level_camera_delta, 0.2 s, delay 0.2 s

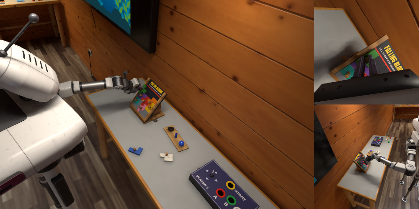R -47 847 1120, 57 58 58, 69 -72 4, 12. Base. Camera 1006, 5 66 75, 100 -8 0

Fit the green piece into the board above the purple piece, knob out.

R506507504500500500488 B500500500
